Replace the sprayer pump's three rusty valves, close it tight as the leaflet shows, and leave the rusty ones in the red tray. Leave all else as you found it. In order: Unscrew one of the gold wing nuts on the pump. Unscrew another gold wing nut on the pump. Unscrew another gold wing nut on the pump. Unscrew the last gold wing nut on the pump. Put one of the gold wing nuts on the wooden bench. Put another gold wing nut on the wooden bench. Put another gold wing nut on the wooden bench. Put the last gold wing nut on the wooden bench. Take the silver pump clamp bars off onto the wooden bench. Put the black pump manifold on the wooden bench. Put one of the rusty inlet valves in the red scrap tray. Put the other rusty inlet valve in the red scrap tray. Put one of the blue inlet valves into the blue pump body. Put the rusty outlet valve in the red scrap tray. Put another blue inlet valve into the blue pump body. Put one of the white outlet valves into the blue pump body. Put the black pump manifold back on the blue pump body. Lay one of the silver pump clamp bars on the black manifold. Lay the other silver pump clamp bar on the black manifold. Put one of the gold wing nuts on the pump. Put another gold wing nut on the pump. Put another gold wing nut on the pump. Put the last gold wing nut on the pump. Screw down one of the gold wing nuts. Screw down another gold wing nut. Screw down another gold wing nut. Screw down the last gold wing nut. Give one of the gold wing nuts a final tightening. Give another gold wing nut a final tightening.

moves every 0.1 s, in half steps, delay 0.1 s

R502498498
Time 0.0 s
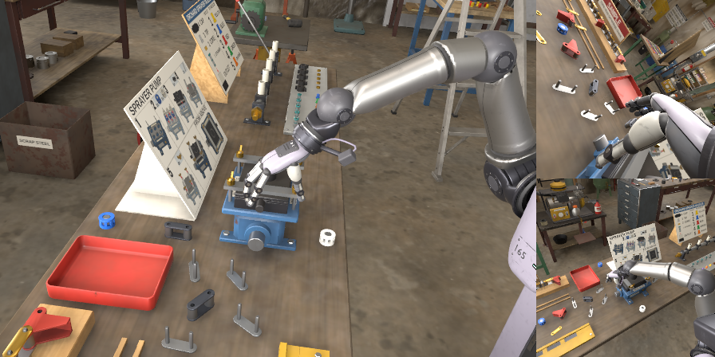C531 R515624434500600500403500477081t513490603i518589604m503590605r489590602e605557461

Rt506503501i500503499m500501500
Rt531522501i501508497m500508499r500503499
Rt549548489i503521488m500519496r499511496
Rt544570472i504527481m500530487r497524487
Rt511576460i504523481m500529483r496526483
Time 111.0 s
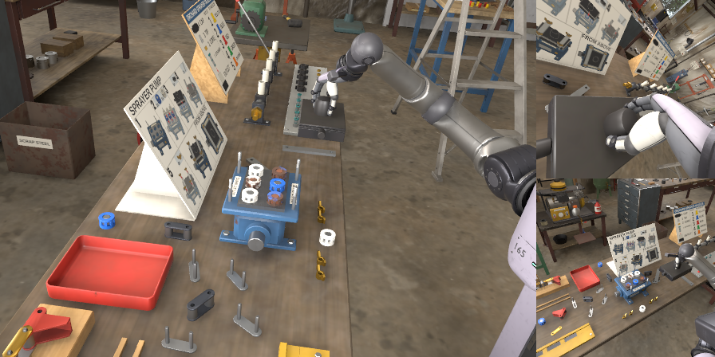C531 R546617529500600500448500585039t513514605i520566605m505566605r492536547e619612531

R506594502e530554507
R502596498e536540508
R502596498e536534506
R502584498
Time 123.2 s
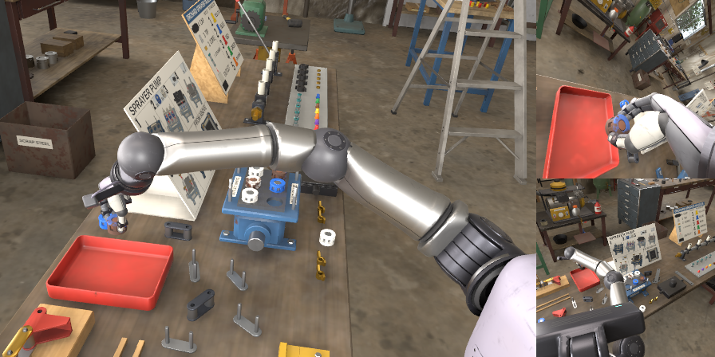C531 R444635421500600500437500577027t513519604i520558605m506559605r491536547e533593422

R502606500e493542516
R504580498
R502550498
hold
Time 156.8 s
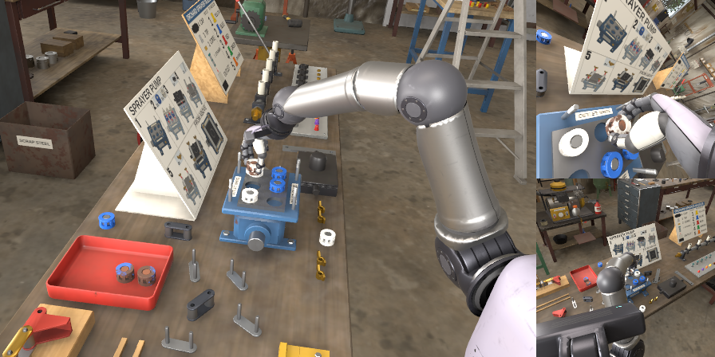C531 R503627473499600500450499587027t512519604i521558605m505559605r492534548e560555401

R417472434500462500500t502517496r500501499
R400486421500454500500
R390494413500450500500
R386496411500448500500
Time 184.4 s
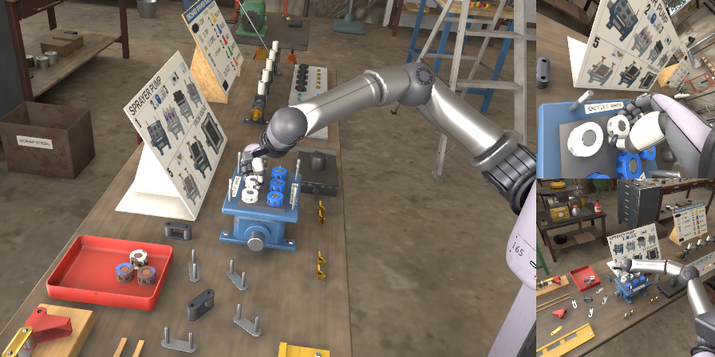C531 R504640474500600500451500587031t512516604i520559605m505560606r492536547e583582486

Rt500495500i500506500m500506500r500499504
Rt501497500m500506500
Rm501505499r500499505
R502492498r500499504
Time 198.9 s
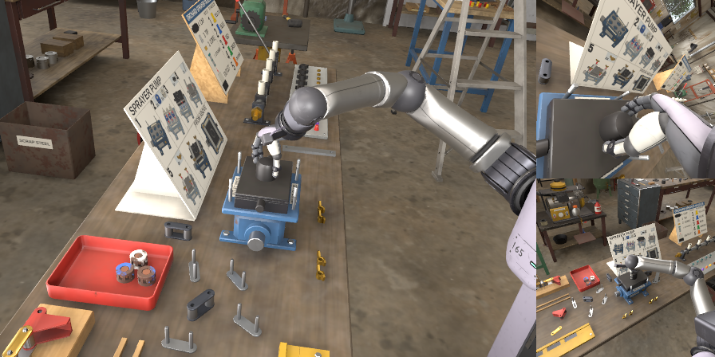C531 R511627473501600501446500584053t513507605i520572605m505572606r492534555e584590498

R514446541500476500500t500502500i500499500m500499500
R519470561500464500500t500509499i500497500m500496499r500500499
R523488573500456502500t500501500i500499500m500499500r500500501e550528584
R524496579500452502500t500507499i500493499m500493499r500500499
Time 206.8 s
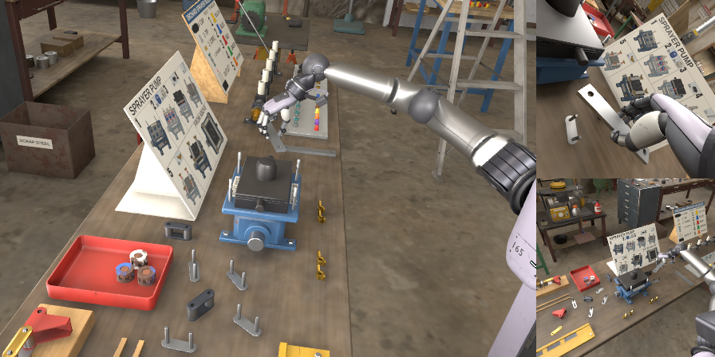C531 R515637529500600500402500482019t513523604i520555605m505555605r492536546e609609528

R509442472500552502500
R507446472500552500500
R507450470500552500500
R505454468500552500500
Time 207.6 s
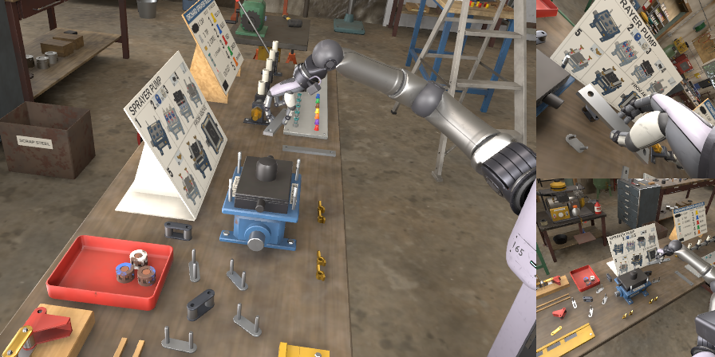C531 R517622521500600500407500537019t513523604i520555605m505555605r492536546e609604527

R498478458502552500500
R498482456502552500500
R496486454502552502500
R496488454502552502500
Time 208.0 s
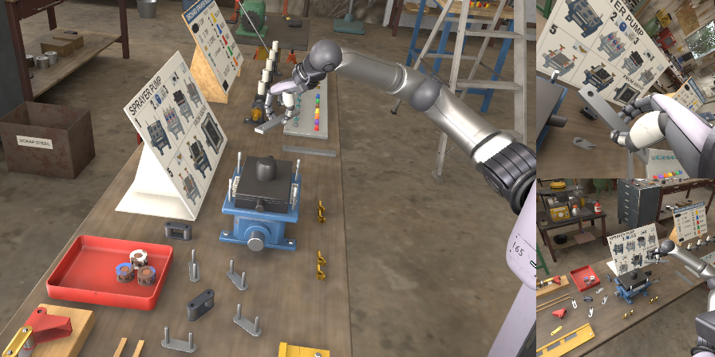C531 R516620514500600501421500561019t513523604i520555605m505555605r492536546e605599523

R494492452502552502500
R494494450500552500500e456472454
R494494450500552500500
R494494450500552500500
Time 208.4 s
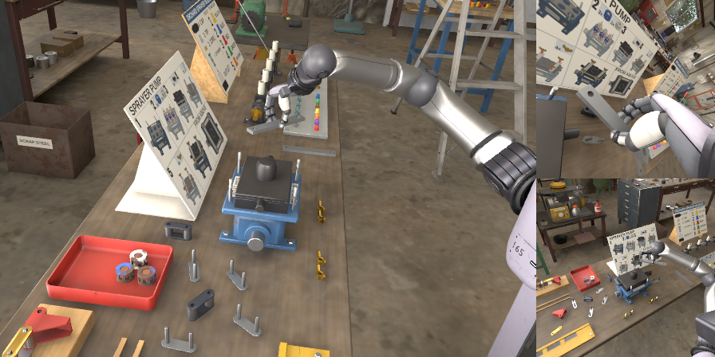C531 R515619507500600501441499581019t513523604i520555605m505555605r492536546e599593517

R494494450502552500500
R494494450502552500500
R494494450502552500500e461466426
R494496450502552500500e464460418
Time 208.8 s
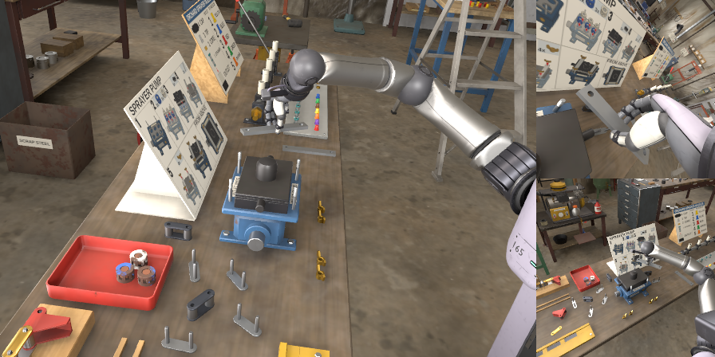C531 R514618500500600501466499594019t513523604i520555605m505555605r492536546e592589508

R494494452502552500500e468460412
R494492452502552502500e468466408
R494496454502550502500e468476408
R496506462502540502500e473486425
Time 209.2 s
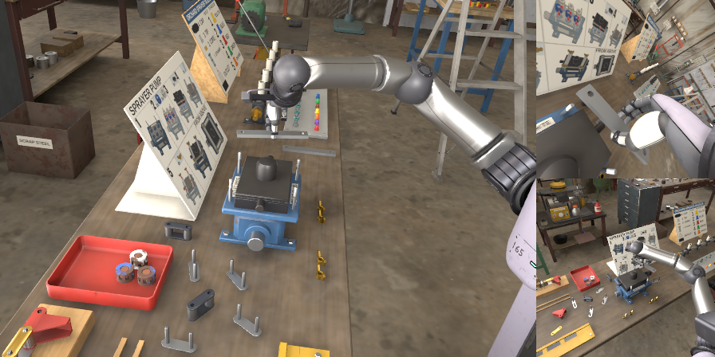C531 R513618493501600502494498600019t513523604i520555605m505555605r492536546e586584495

R497518470500530502500e481494445
R501534482e489498469
R502544490e495498486
R502538496500504500500t502515496i498492497e498498492
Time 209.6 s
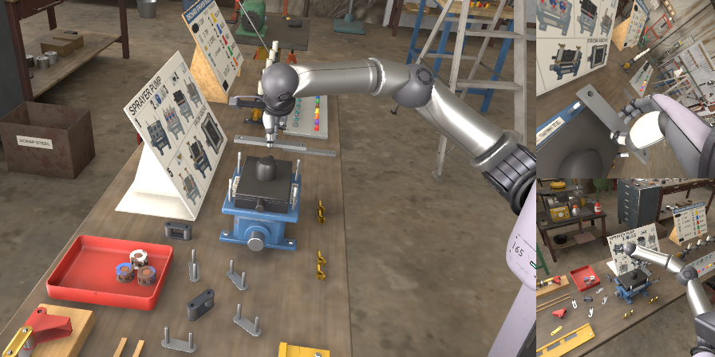C531 R512622488501600502510498600019t513523604i520555605m505555605r492536546e583582485

R502526498e500498494
hold
hold
hold
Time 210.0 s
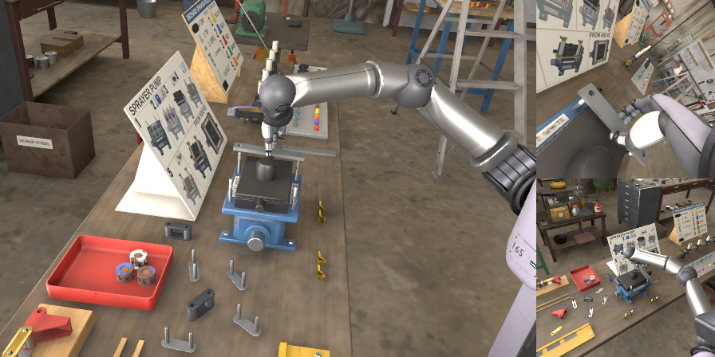C531 R512627488501600502511498599019t513523604i519554605m505554605r492536546e582582484

hold
R504496498500516500500
R504498498500532500500
R504498498500544500500e474522453
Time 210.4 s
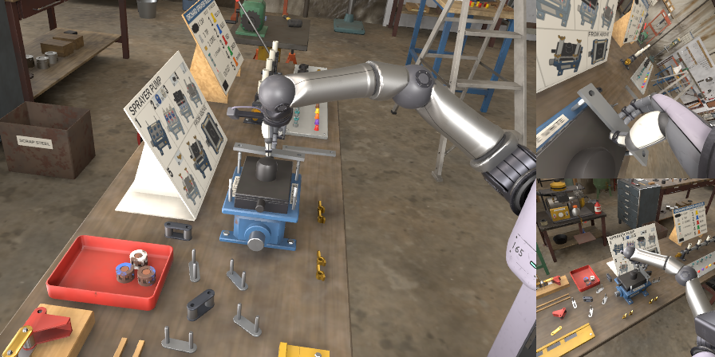C531 R512627488501600502514498599019t513523604i519554605m505554605r492536546e582582484

R502498498500550500500
R502496496500552500500
R504498498500552500500
R506500500500544498500
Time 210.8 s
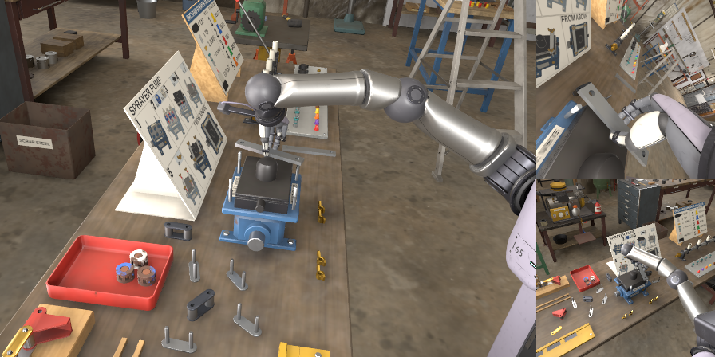C531 R512627488502600501540498592019t513523604i519554605m505554605r492536546e578587476

R506498500500532500500e473556441
R504494496500520502500
hold
R500488492
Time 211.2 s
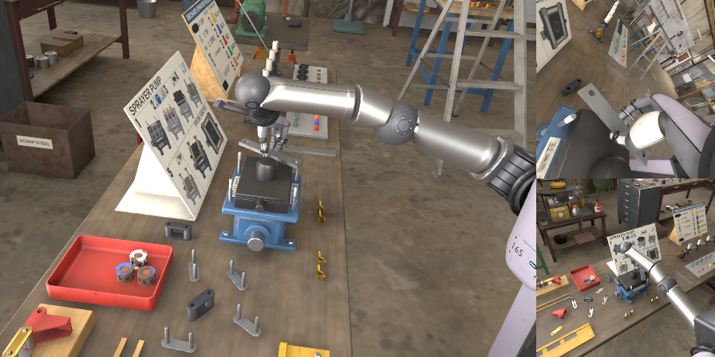C531 R512628489503600501556498583019t513523604i519554605m505554605r492536546e573596468

Rt500516495
hold
hold
hold
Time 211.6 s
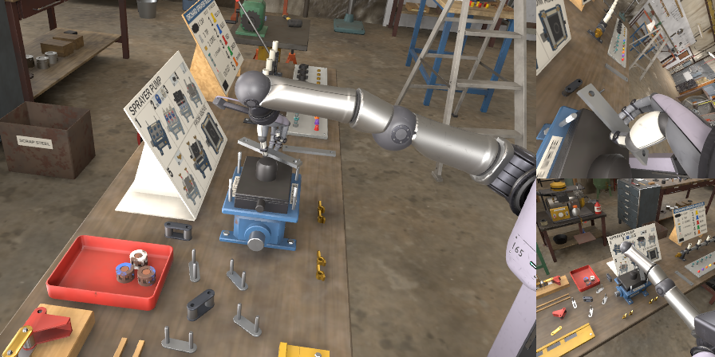C531 R512627488501600501556499583019t512523604i519554605m505554605r492536546e573598466

hold
hold
R502496498502486500500e518450499
R504496498502474498500
R506496500500462498500
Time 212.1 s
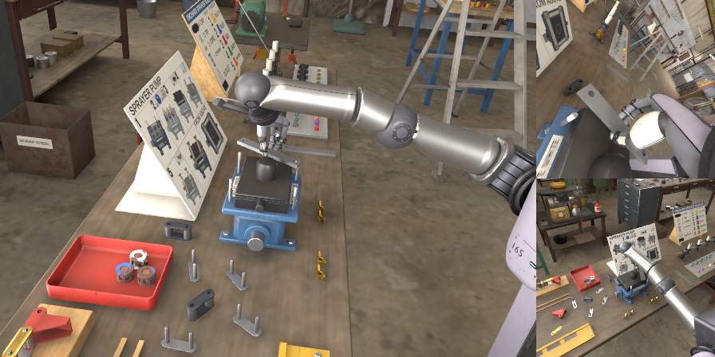C531 R511627488502600501553498585019t512523604i519554605m505554605r492536546e573597466

R508496500500458498500
R506496500500456498500
R504496498500454498500
R502496498500454498500
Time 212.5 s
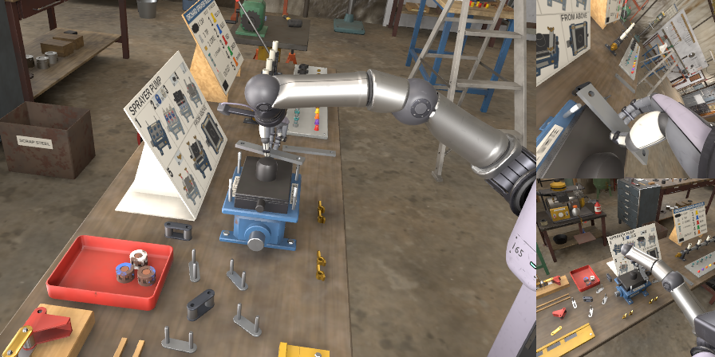C531 R512627488503600502534497594019t512523604i519554605m505554605r492536546e579583466

R504496498500458498500
R504496498500468500500
hold
hold
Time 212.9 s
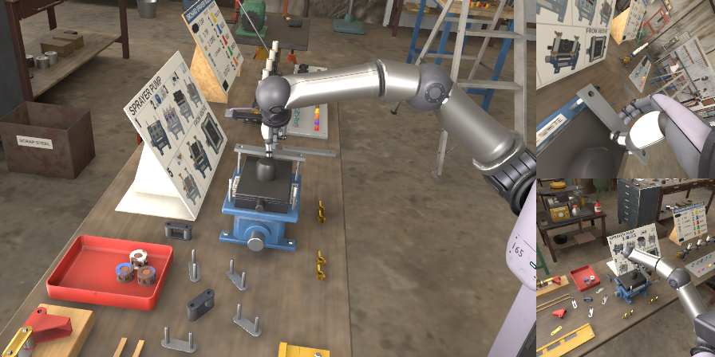C531 R512627488503600502513497599019t512523604i519554605m505554605r492536546e584576467

hold
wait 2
R502498498500502500500
R500502498
R500506498
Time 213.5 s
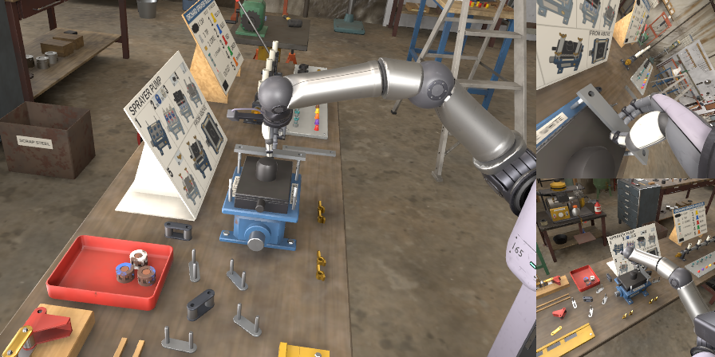C531 R512627488503600502511497599019t512523604i519554605m505554605r492536546e585575468

R500508498
R502508498
R504508498
R504506500
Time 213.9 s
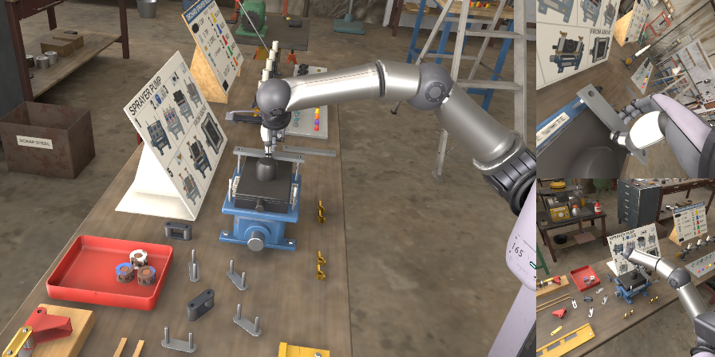C531 R512629488503600502511497599019t512523604i519554605m505554605r492536546e584576468

hold
hold
R502496498
hold
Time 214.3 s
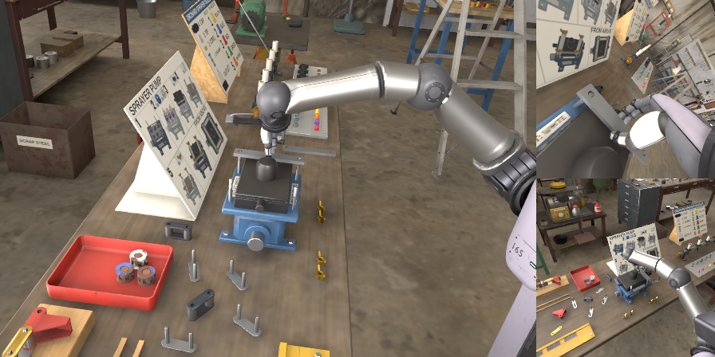C531 R512630488503600502511497599019t512523604i519554605m505554605r492536546e584576468

hold
R502502498
R504508498
R504514498
R504516498t501512497i500495499m500495498
R502512498t500504499i500498499m500498499
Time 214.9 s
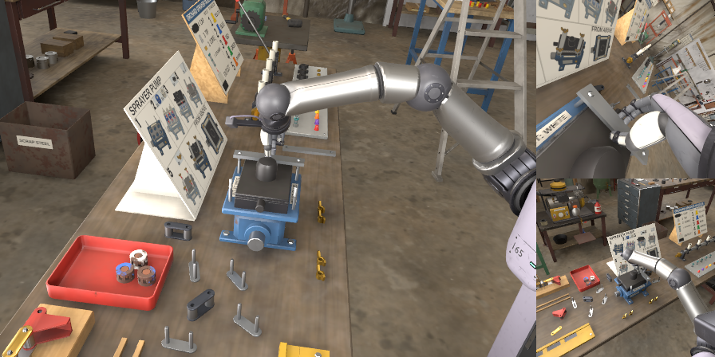C531 R512632488503600502511497599019t512523604i519554605m505554605r492536546e584576468

Rt500499500i500501500m500501500
Rt500498500i500502500m500502500
Rt500496500i500503500m500503500
Rt500495500i500503500m500503500
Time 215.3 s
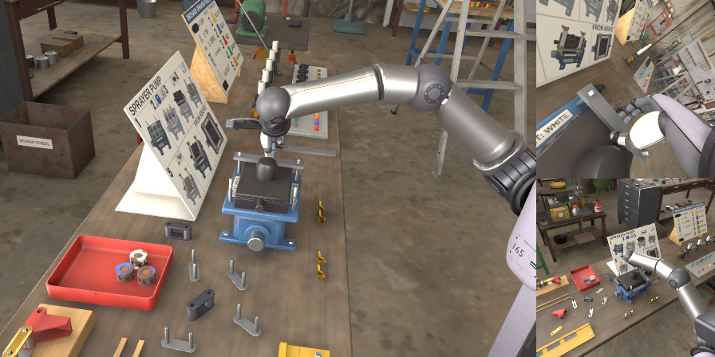C531 R512633488503600502511497599022t512522604i520556605m505557605r492536546e583576468

hold
R502502498t500495501
Rt500495501
Rt500495501
Rt500494501
R502498498
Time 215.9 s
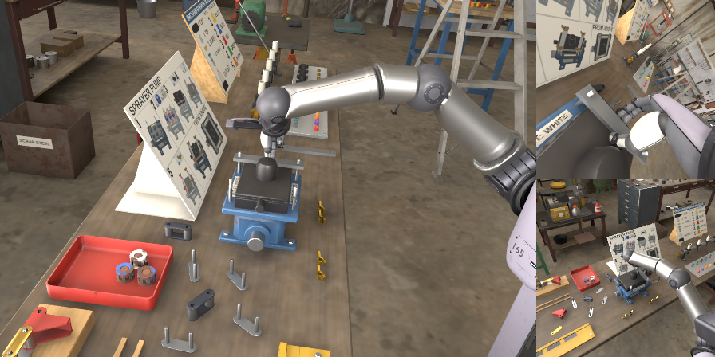C531 R512633488503600502511497599028t512519604i520559605m505560605r492536546e583576468

R504476500
R506454508t500495500
R518448539
R535460576500498502500t500502500m500501500r500499503
R549480608498498502500i500501500r500498505
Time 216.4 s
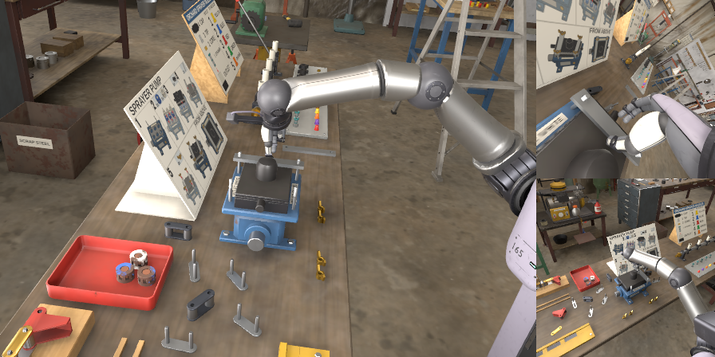C531 R512628490503600502511497599033t512514604i520559605m505560605r492536546e585575468

R558494629t501504500m500501500r500498507e552458580
R560500635498496502500i500501500
R562504637i500501500r500500504
R562508635498496502500
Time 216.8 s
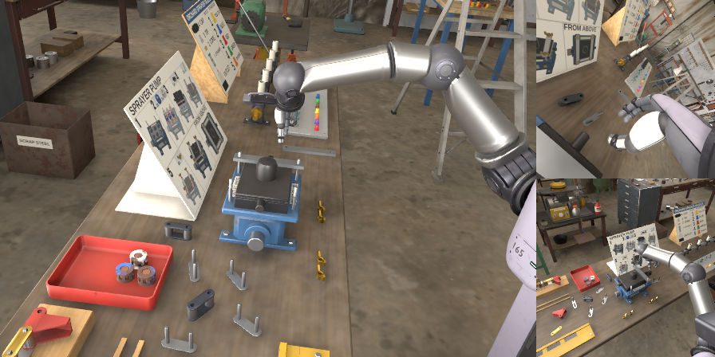C531 R520626508502600501510499599031t513517605i520560605m506561605r492533553e592568479

R560512635
R558522631498498502500r500500501e545500574
R556530627500498502500e539508572
R552542623e533516570
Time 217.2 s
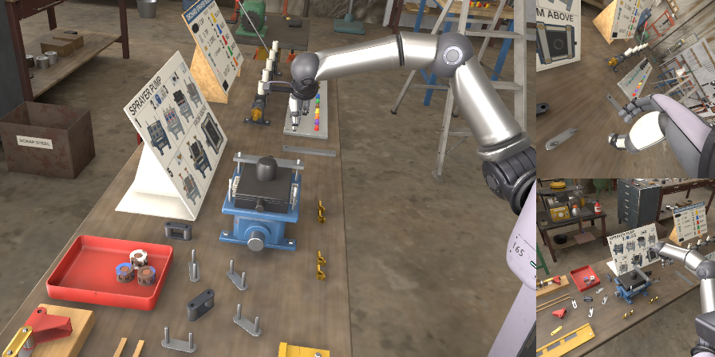C531 R529628530501600500509500600031t513518604i520561605m506561605r492534555e600566491

R551552616
R549560612
R547566610
R547570608
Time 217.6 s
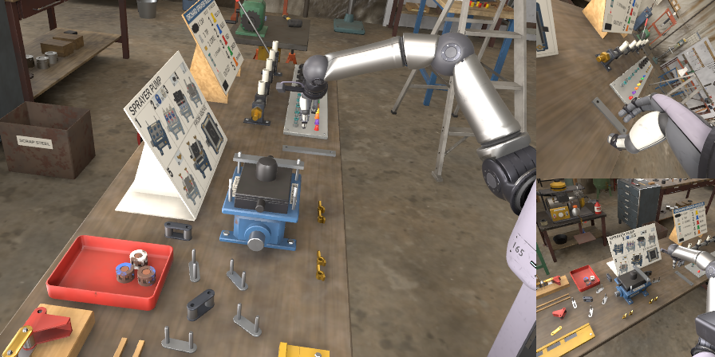C531 R537635549501600500508500600031t513518604i520561605m506561605r492534555e604569501

R543572602e509546556
R536580582
R525586557
R515570531
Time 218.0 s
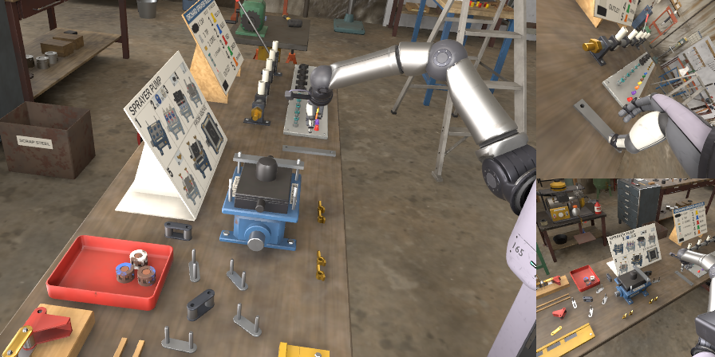C531 R544647565501600500508500600031t513518604i520561605m506561605r492534555e606575510

R507546512
hold
hold
hold
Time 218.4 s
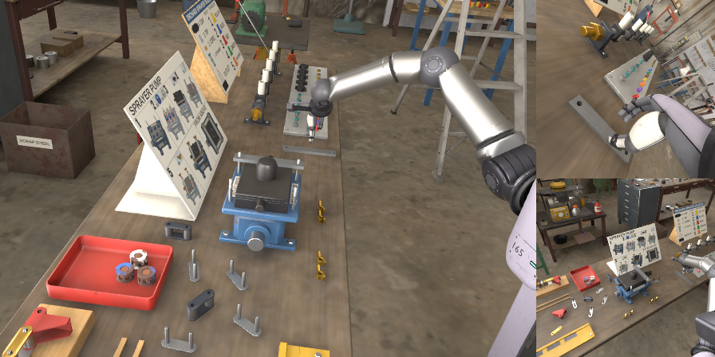C531 R545656569501600500508500600031t513518604i520561605m506561605r492534555e604579512

hold
R500512500500498502500
R500526500
R500534500
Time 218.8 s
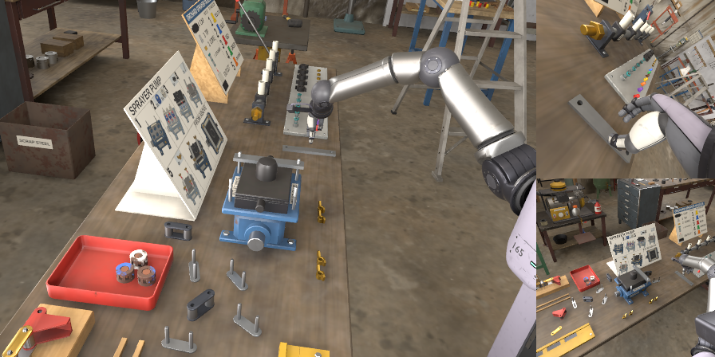C531 R545657569500600500508500600031t513518604i520561605m506561605r492534555e604579512

R500534500
R500532498
R502530498
R502530498
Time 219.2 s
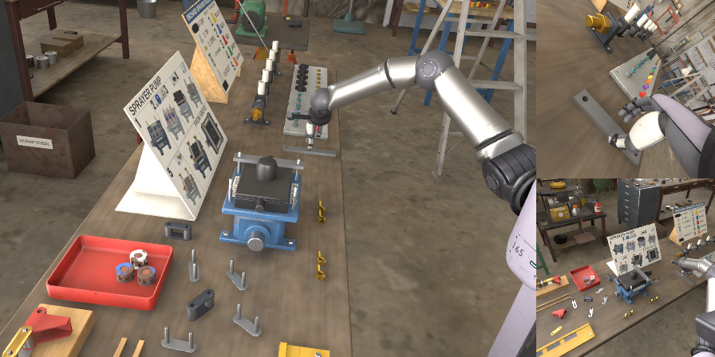C531 R545663569500600500507500600031t513518604i520561605m506561605r492534555e602582512

R502528498t500504500i500497500m500496500e496518510
R500520498t500505500i500496500m500495500
R500512498t500505500m500495500
Rt500504500i500496500m500495500
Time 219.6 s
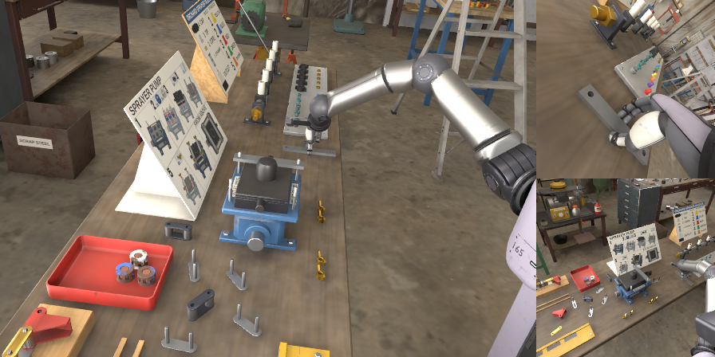C531 R545667569500600500507500600025t513520605i520558605m505557605r492534555e601584513

Rt500505500i500496500m500499500
Rt500505500i500496500
Rt500503499i500499500m500498499
Rt501509497i499497499m500494498r500500499
Rt501516495i499494498m499491497r500500497
Rt502518495i499493498m499491497
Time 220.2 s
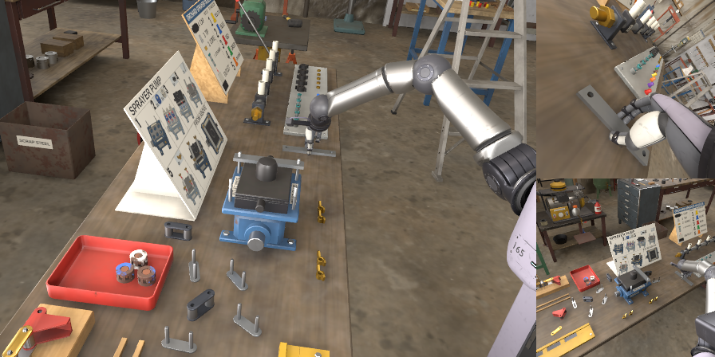C531 R545667569499600500507500600021t513522605i520556605m506555605r492534555e601584514

Ri499493498
Rr500500498
Rr500500498
Rr500500498
hold
Rr500500498
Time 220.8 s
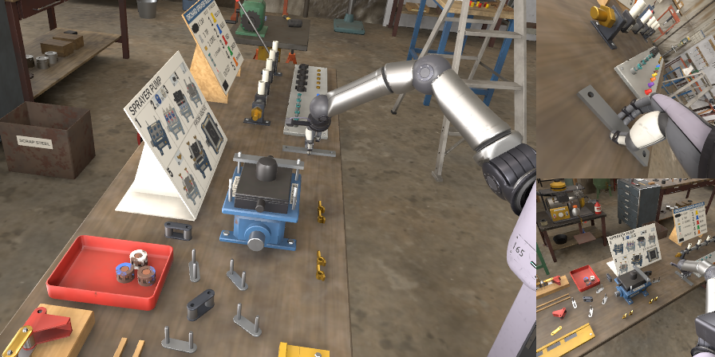C531 R545667569499600500507500600019t512523604i519555605m505555605r492534550e601584514

R502496500
R502490500
R502482500r500501498
R502474498
R502468496
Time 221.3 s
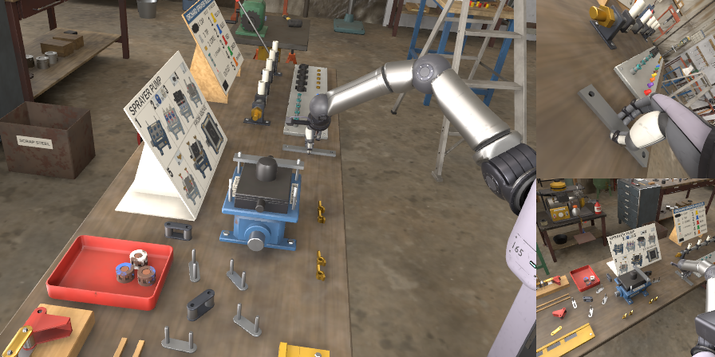C531 R545666570500600500507500600019t513523604i519555605m505555605r492534548e601584514

R502468496
R502476498t501517495r500501499
R500484498
hold
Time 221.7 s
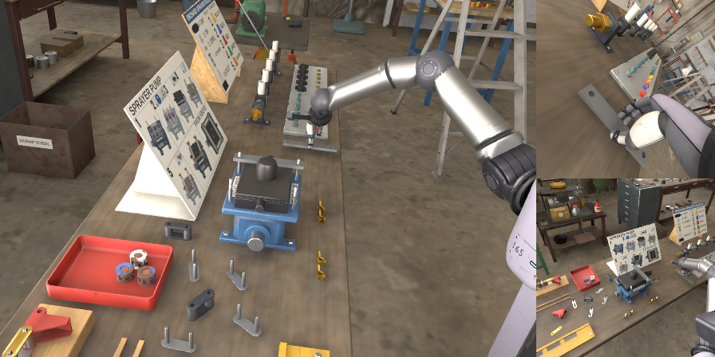C531 R545662569500600500507500600019t513523604i519555605m505555605r492535547e602582513

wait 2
R502496498
R502492498
R502468498
R502440498
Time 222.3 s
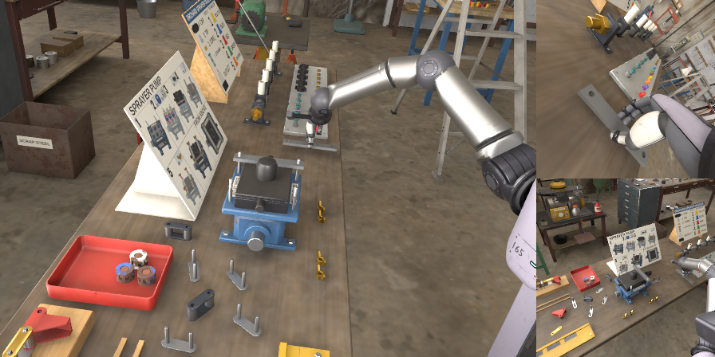C531 R545662569500600500507500600019t513523604i519555605m505555605r492536547e603581513

R500418494t500516495r500501500
R500410490
R497410480e511462474
R491414468e507460468
